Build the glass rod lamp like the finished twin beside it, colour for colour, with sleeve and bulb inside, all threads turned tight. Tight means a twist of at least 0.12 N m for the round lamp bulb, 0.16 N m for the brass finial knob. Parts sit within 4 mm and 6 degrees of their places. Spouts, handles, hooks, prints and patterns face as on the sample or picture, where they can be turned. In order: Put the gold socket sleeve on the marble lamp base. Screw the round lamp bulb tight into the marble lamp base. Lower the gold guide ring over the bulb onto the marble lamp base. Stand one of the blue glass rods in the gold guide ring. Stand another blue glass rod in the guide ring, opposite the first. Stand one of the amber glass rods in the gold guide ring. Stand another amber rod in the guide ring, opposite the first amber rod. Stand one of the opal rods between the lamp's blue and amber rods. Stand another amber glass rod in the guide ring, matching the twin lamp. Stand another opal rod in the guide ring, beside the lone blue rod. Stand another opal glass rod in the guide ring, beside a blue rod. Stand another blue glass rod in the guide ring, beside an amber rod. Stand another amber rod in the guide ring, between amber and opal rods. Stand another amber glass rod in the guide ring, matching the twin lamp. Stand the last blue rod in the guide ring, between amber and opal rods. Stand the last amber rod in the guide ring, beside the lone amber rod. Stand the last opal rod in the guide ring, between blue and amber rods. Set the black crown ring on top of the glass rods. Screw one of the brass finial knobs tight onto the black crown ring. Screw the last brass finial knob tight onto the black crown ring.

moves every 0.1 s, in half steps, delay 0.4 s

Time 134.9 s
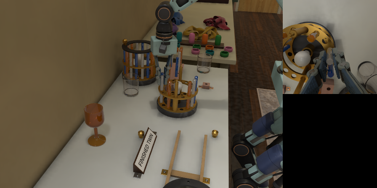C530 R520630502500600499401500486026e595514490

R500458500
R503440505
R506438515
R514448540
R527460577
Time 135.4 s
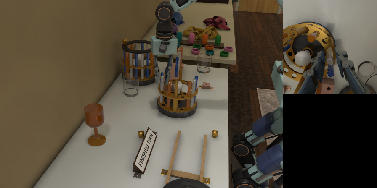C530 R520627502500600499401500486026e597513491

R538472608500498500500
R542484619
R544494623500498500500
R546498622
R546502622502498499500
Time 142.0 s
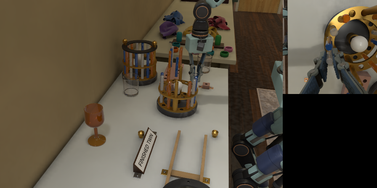C530 R556629508501600499401500486012e618499496

hold
R500486500
R500458500
R499436505500496500500
R497428515500488500500
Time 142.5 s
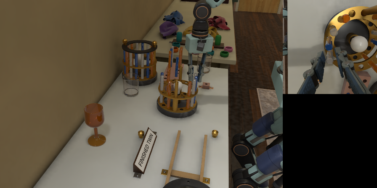C530 R556629508501600499401500486026e618499496

R490438543500478500500
R481456583500468500500
R476478614500460500500
R472496627500456500500
R472510627502456499500
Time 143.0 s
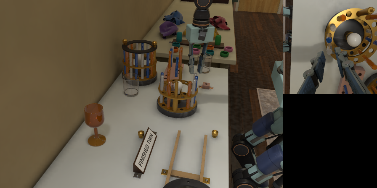C530 R555614512500600500403500477026e627496497

R472522627502456499500
R473534620501456502500
R475546612501460502500
R482556585501468502500
R489564544501478502500
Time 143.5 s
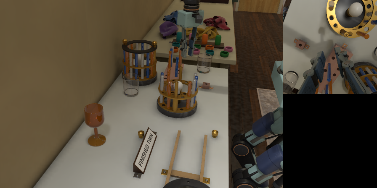C530 R548613545501600499419500441026e615501508

R495564515504488502500
R498562501
R499546498
R499520498
hold
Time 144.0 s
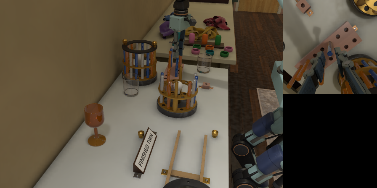C530 R543627564500600499436499423026e604511521

hold
hold
R500500500500500500474
hold
hold
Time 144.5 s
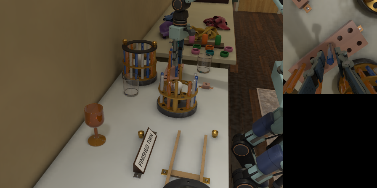C530 R543635564500600500437500422026e602513522

hold
hold
hold
R500486500
R500462500
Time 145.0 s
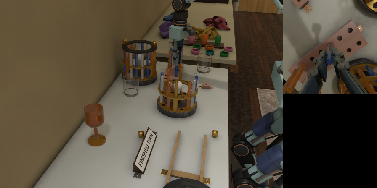C530 R543635564500600500437500422013e602513522

R499436498500496500500
R501414495500490500500
R500398484499484498500
R498386469499478498500
R498388448499476498500
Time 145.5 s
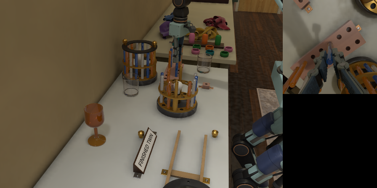C530 R543625563500600500439500421012e605510520

R496396426500474500500
R497414407500470500500
R496434391499468498500
R496456382499470498500
R494474374499470498500
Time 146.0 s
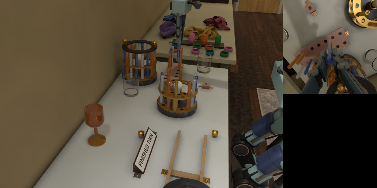C530 R543598552499600500455500411012e617501512

R493490372497468499500
R494508371498468501500
R495526376498470501500
R494542378499472498500
R493560397499474498500
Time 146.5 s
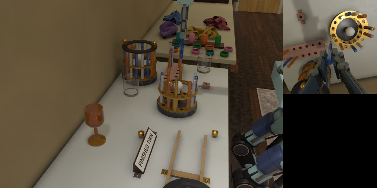C530 R542587520500600500483500401012e626496502

R496576419498476501500
R499574447498482501500
R499558478498490501500
R500536496
hold
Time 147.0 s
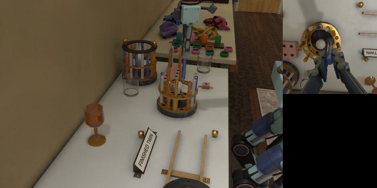C530 R541600490500600500509500400012e622497496

hold
hold
hold
R500514500
R500528500503498501500
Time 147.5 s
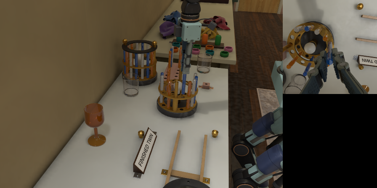C530 R541608487500600499513499401012e619499496

R500538500
R500542500500500500500
R500546500
R500550500
R500548500
R500542500
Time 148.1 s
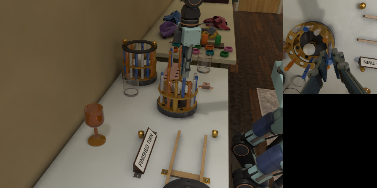C530 R541616487500600500514500401012e616500496

R500532500
R500524500
R500512500
hold
hold
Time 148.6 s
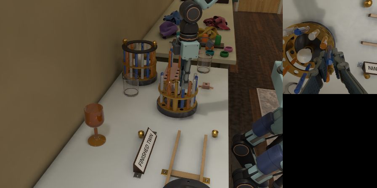C530 R541628487500600500514500401012e610503496

R500500500500500500513
hold
hold
hold
R500486500
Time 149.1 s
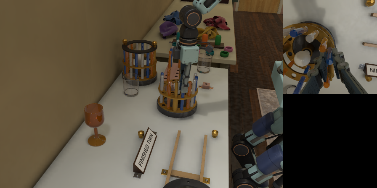C530 R541630487500600500514500401012e609504496

R500458500
R499436505500504500500
R500430516500512500500
R500436544500524500500
R496448581500532500500
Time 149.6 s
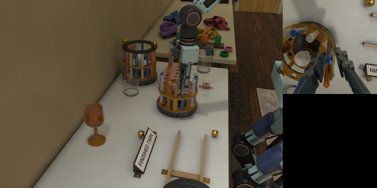C530 R541626487500600500514500401026e611503496

R496464611499540498500
R494478624499544498500
R494490629500546500500
R495498630500550500500
R495502630500552500500
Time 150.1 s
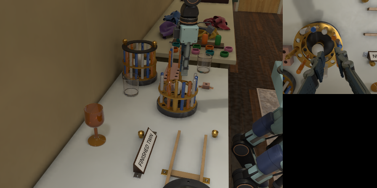C530 R540611500499600500494500400026e618499499

R496508628502552499500
R496512628502550499500
R494516629501550502500
R494520629501550502500
R496526628503548501500
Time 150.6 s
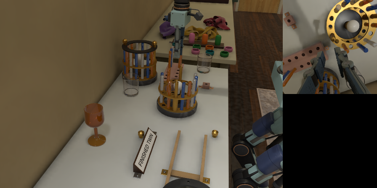C530 R538609535500600499450499414026e613503509

R495536619503542501500
R496546609501538502500
R497556583501532502500
R497564543501522502500
R496564514503510501500
